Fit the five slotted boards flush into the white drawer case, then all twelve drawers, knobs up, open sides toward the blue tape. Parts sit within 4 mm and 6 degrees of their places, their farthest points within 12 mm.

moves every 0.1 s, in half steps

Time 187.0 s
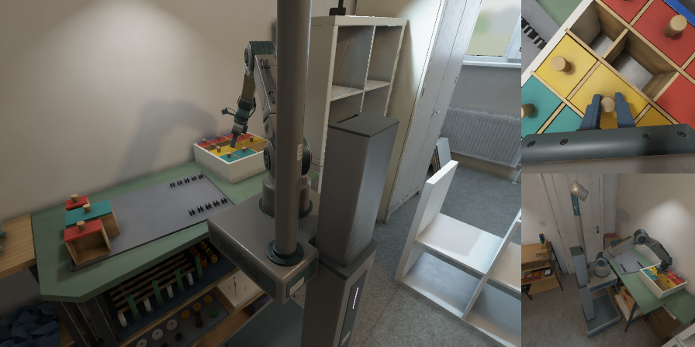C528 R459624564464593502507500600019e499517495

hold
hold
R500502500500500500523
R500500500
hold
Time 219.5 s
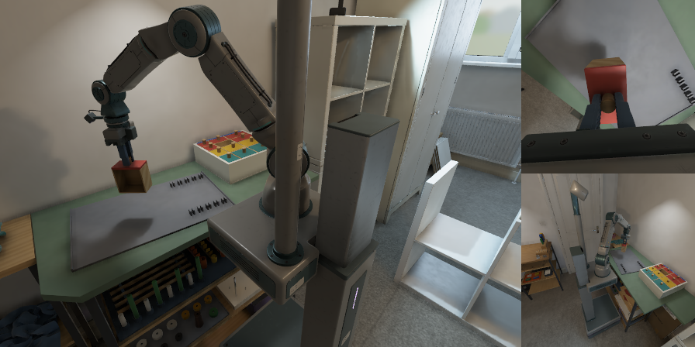C528 R387593455499600499506501600019e461497428

R546496586502556499500
R545496581502556499500
R544496584500556500500
R546496586500556500500
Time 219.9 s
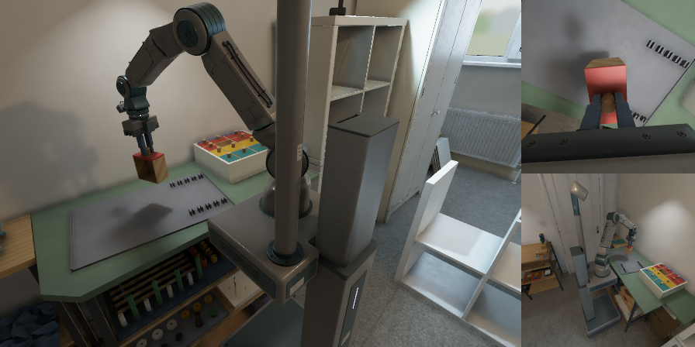C528 R396593473499600499547501588019e463496431

R546494586500556500500
R544494584500556500500
R544492584502556499500
R546494583502556499500
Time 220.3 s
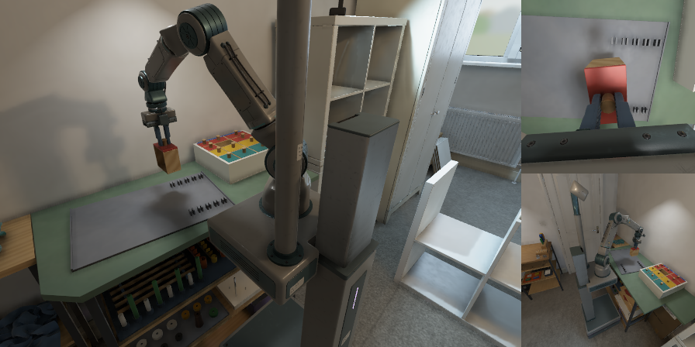C528 R406592492500600500579501561019e463497437

R545494581500554500500
R544494584500554500500e489514528
R546492586500556500500e486516528
R544492584500556500500
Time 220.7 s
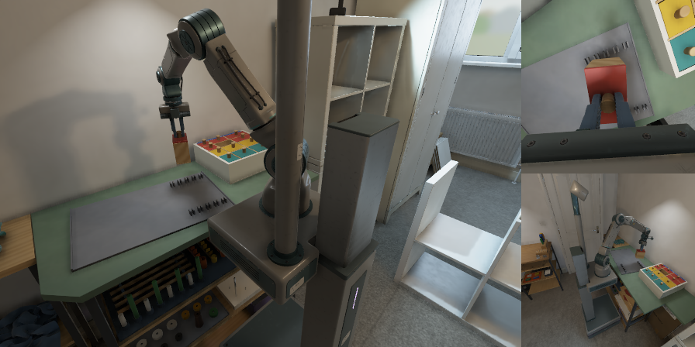C528 R415591510500600499597500524019e461500443

R544494584500556500500
R544494584503556500500
R543494582503556500500
R543494582500554500500
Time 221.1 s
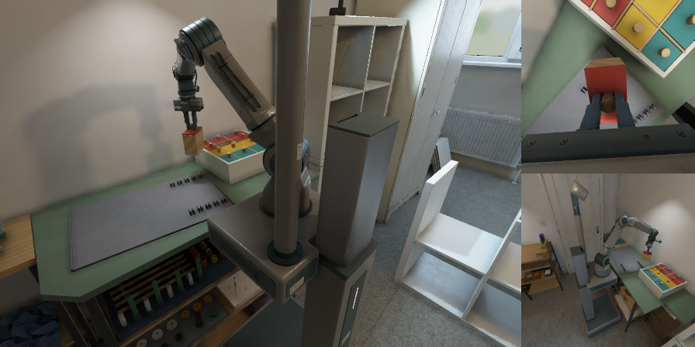C528 R424589528500600500598500482019e459504452

R544496584500554500500
R546496586500556500500
R547496587501554502500
R550498595501548502500
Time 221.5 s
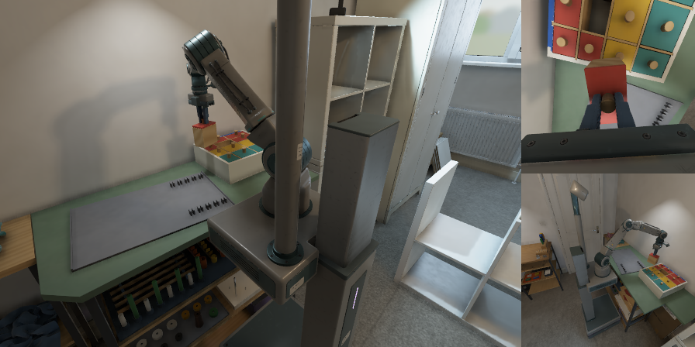C528 R434588547499600499583500444019e458512465

R553500603500544500500e510558582
R555508606500534500500e519566590
R553518603500522500500e530570592
R546530586
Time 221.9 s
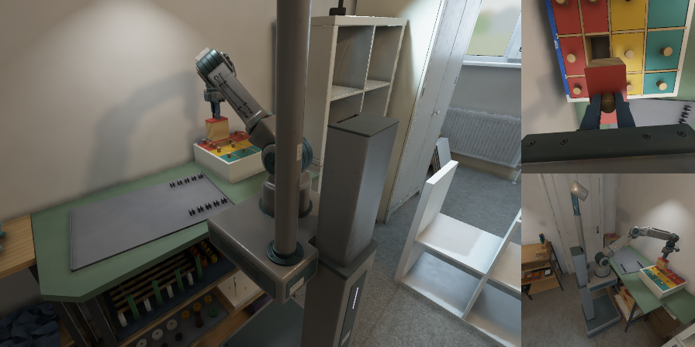C528 R444589566499600499567500425019e462526484

R535538564
R519536536
R506526515
R501514504
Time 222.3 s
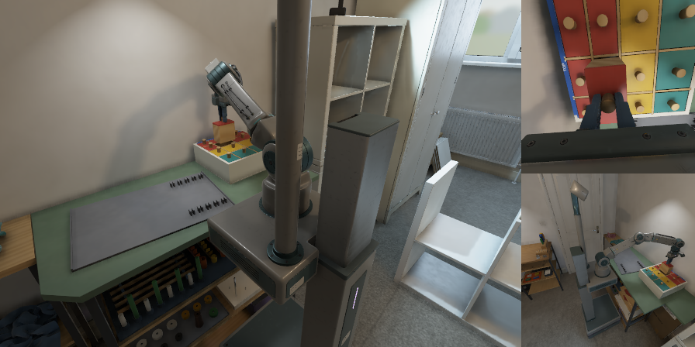C528 R450597579499600499565500424019e466534493

hold
R502500499500502500500
R502498499
hold
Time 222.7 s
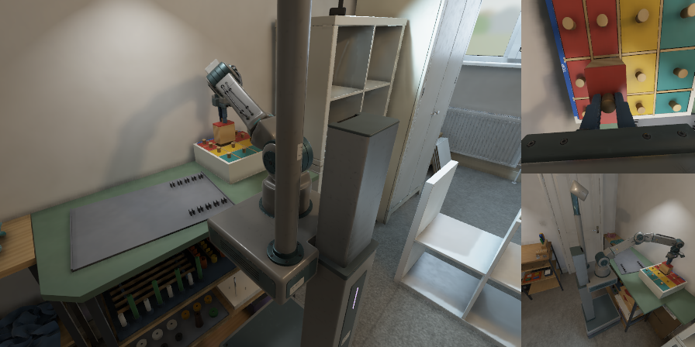C528 R450598579499600499564500423019e466534493

R500500500
R500508500
R499516498499500498500
R499520498
